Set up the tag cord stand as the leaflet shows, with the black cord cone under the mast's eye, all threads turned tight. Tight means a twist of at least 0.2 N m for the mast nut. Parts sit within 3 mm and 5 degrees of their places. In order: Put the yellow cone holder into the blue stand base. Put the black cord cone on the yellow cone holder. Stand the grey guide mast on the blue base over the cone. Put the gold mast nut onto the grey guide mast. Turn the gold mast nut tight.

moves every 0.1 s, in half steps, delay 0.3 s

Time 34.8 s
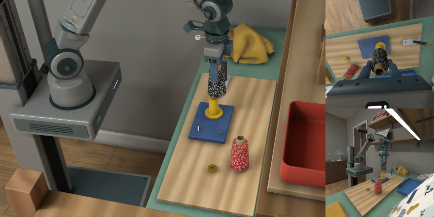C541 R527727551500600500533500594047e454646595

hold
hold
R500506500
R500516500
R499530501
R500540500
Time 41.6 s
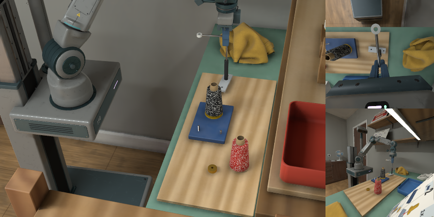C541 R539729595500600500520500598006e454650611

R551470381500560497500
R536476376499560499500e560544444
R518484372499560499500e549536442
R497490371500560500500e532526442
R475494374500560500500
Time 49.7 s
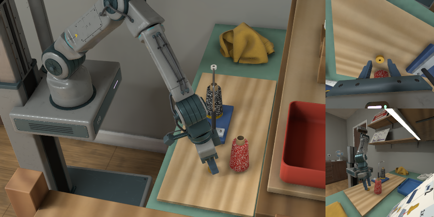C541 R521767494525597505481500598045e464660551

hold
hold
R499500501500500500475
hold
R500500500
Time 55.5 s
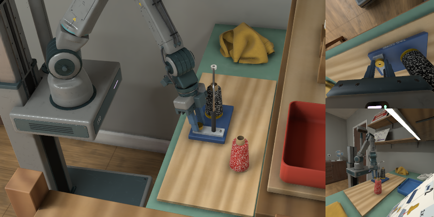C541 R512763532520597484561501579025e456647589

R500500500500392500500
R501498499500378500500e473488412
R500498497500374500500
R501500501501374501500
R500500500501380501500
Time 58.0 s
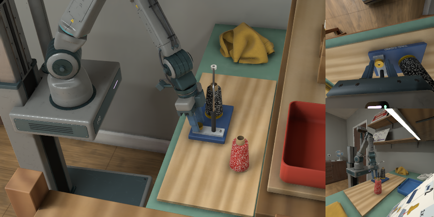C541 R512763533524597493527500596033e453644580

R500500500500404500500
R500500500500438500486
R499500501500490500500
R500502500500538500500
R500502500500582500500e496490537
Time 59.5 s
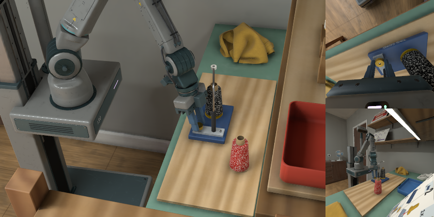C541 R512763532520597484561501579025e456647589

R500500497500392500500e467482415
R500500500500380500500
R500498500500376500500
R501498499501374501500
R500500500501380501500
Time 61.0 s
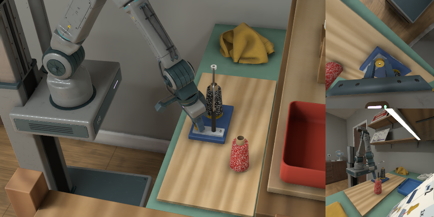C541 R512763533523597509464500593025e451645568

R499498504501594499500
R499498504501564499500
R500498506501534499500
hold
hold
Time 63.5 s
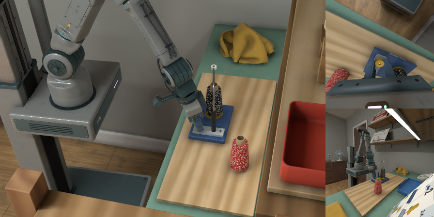C541 R512763532525597504485500599025e450644571

R500498503501562499510
R500500503501510499508
R499500501500462500500e486488471
R499500499500420500500
R500500500500392500500
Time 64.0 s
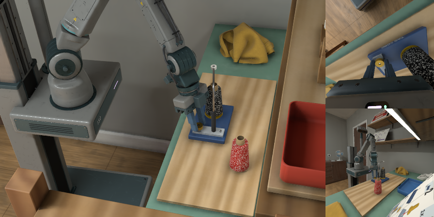C541 R512763532518597483568500574036e457647590

R499500499500378500500
R500500497501374501500e486502424
R501498501501376501500
R501500501500380500500
R500500500500404500500
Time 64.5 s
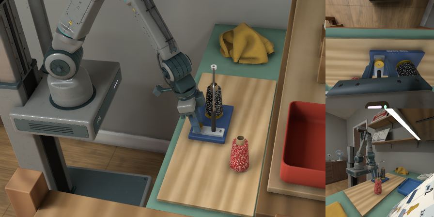C541 R512763533525597498505500600033e451644574

R499502499500438500487
R501500501500490500500
R499500501500538500500
R500500500500582500500
R500500500501608499500e496486551
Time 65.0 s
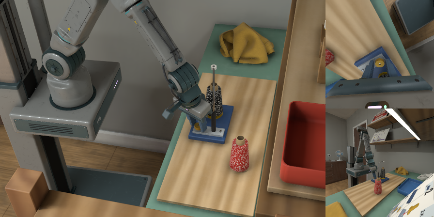C541 R512763533517597518425500566029e451647562

R499500501501622499494
R499500501500626500500
R499500501500624500500
R499500501500618500500
R500498503501596499500
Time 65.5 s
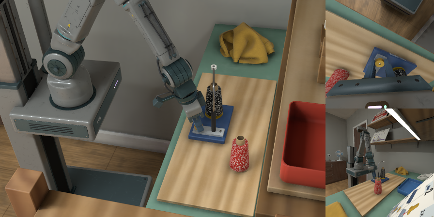C541 R512763532525597504485500599025e450644571

R500498503501562499510
R499498504501510499509
R500498503500462500500e486488471
R499500499500420500500
R500502500501392501500
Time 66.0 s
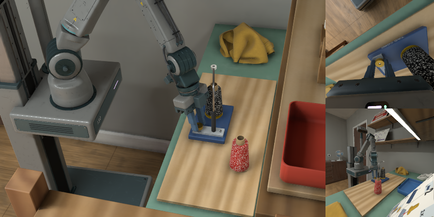C541 R512763532518597483568500573030e457647590

R499500499501378501500e473492412
R500498497500374500500
R501500501501376499500
R500500500501382501500
R500500500501404501500
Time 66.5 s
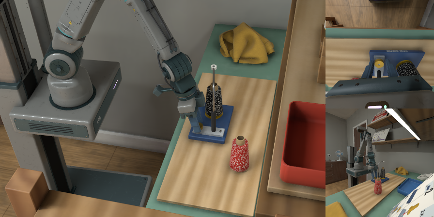C541 R512763533524597498505500600034e451644574

R500500500500438500486
R499500501501490499500
R500500500500538500500e498494520
R500500500500582500500
R500500500499608499494
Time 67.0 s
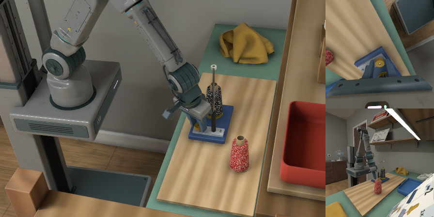C541 R512763533516597519425500566025e451647561

R499500501500622500500
R499500501500626500500e511494576
R499500501500626500500
R499500501501620499500
R499498504501594499500
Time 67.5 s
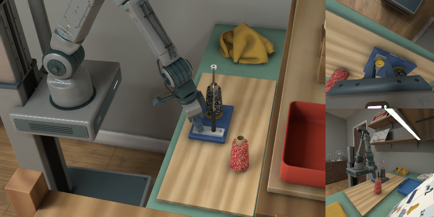C541 R512763532525597504485500599025e450644570

R499498504501560499510
R499498504501510499509
R500500500500464500500
R500502497501420501500e473484434
R500500500501392501500
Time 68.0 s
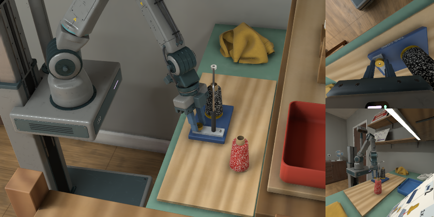C541 R512763533518597483567500574036e456647589

R500498500500380500500
R500498497500376500500
R500500500500374500500
R500502500501380501500e508514445
R500500500501404501500
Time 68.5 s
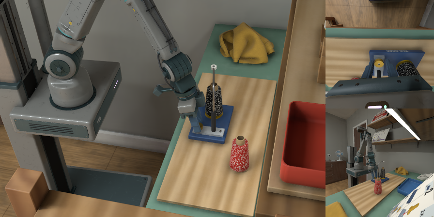C541 R512763533525597498506500600034e451644574

R500500500501438499486
R499500501501490499500
R499500501500538500500
R500500500499582501500
R500500500500604500494
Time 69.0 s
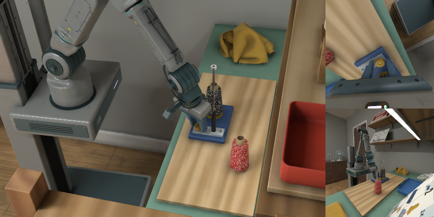C541 R512763533517597519425500566026e451646561

R500500500500590500500
R499500501500562500500
R499500501500546500500e504498531
R499500501500542500500
R499500501500542500500
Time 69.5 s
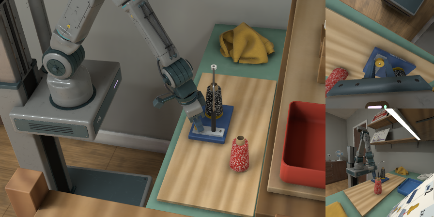C541 R512763533524597506477500597025e450644568

R499500501500546500500
R499500501500574500500
R500500503500598500500e531514581
R500500503500592500500
R500498503499566499500
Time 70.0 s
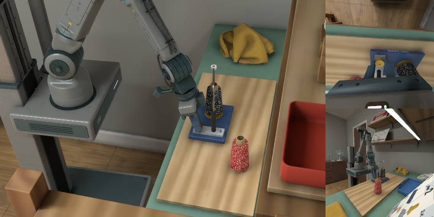C541 R512763532525597496516500599025e451644575

R500498503501534499500
R500498503501512499500
hold
hold
R500498503500476500510
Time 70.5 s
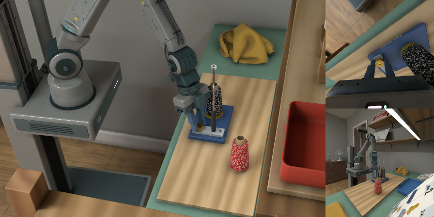C541 R512763532517597482572501570025e457648591

R499500504500448500509
R499500501500416500500e466478428
R500500500501392501500
R501500499501380501500
R500498500503376500500e484502423
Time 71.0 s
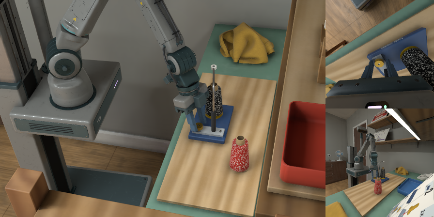C541 R512763533520597485560501580034e455646587

R500498500501374499500
R500500500500380500500
R500500500500406500500
R500502500500438500486
R500500500500490500500
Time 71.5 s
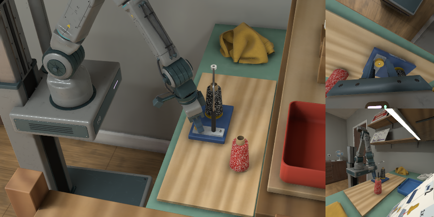C541 R512763533523597510462500592034e450644567

R500500500500538500500
R500500500500582500500
R500500500500608500494
R500500500500622500500e502488565
R499500501500624500500
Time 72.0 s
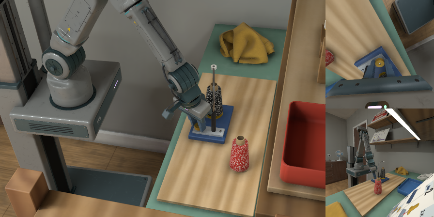C541 R512763533519597517433500574025e450646562

R499500501500624500500
R499500501500620500500
R500498503500596500500
R499498504500562497510e526518560
R499498504501510499509
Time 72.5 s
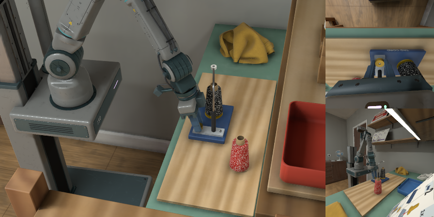C541 R512763532524597493529500596025e452644578

R500500503500462500500
R500502497500420500500
R499500499501392501500
R500498500501378501500
R500498500500374500500e483502424
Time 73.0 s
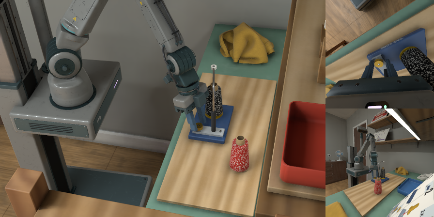C541 R512763533520597485560500580034e455646587

R500500500500376500500
R500500500500382500500
R500500500500404500500
R500502500501438499486
R500500500500490500500
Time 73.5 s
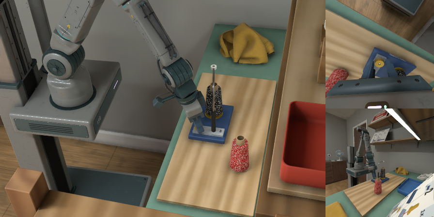C541 R512763533523597509462500593034e450644566

R500500500500538500500
R500500500500582500500
R500500500500608500500e495486553
R500500500500622500494
R499500501500626500500
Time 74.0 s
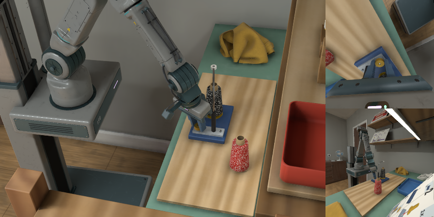C541 R512763533519597517433500574025e450646561

R499500501501624499500
R499500501501618499500e535514595
R499498504500596500500
R499498504500562500510
R499498504500510500508
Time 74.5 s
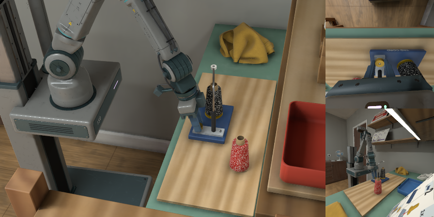C541 R512763532524597493529500596025e451644577

R500500503501462499500
R500500497500420500500
R500500497501394501500
R499500501501380501500
R500500500500374500500
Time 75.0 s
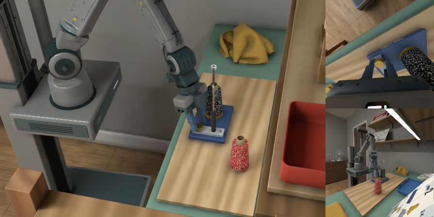C541 R512763533520597485559500580033e455646586

R500498500500374500500e495510435
R500500500500380500500
R501500501501404501500
R500502500503438500487
R500500500501490499500
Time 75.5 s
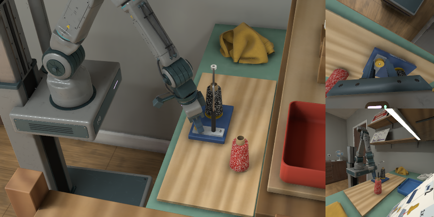C541 R512763533523597509462500593033e449644566

R499500499499538499500
R500500500499582499500
R500500500500610500494
R500500500500622500500e505488568
R499500501500624500500
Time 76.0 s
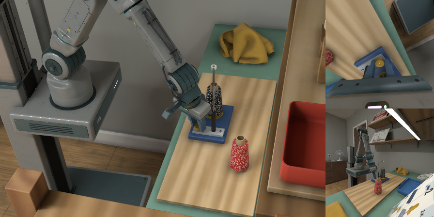C541 R512763533519597517432500574026e450646561

R499500501500624500500
R499500501500620500500
R500498503501596499500
R499498504501562499510
R499498504501510499508
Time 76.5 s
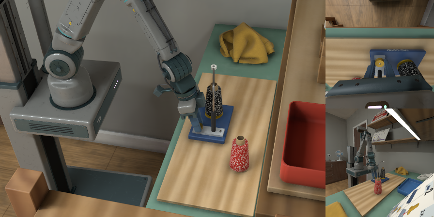C541 R512763532524597493528500596025e452644577

R499500504500464500500
R500500497500420500500e472484433
R500502497501392501500
R500500500501378501500
R500498500500376500500
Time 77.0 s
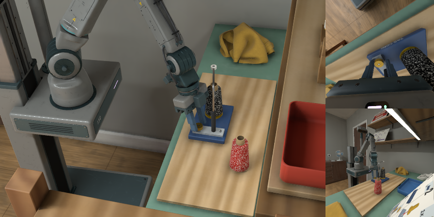C541 R512763533520597485560500580033e455645585

R500498500500376500500
R500500500501380501500e506516446
R500502500501404501500
R500502500501438499487
R500500500501490499500
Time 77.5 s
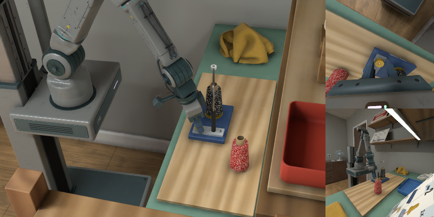C541 R512763533523597509462500593033e449644565

R499498499500538500500
R500498500500582500500
R500498500500610500494
R500498500500622500500
R499498501500626500500e511492579
